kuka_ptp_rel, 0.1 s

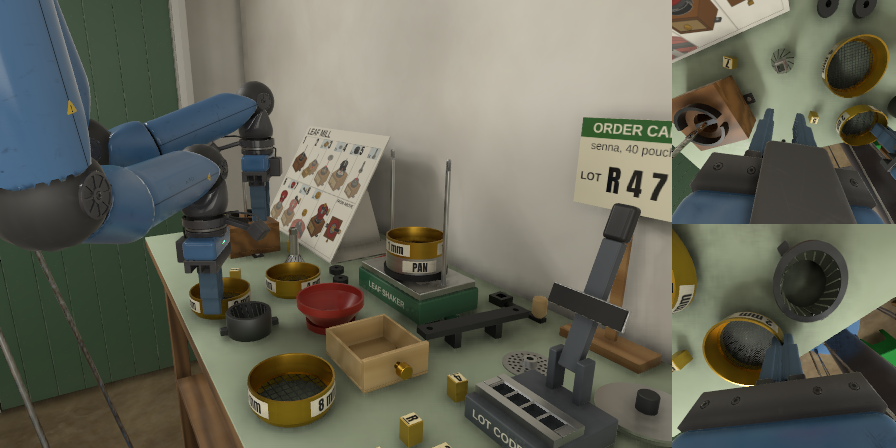R joints -54 3 88 0 -91 -97, 300 91 28, 0 0 -100, -49 -87 0, 4. L joints 10 5 104 0 -108 -40, 454 281 122, 0 1 -100, -50 -87 -1, 30. Torso joints 796. Base. Camera 147 -641 361, 45 85 -27, 88 -47 -2

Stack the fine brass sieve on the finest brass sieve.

R: PTP_REL {A1 -0.01, A2 -0.09, A3 1.91, A4 -0.01, A5 -1.81, A6 0.01}
R: GRIP(0.0)
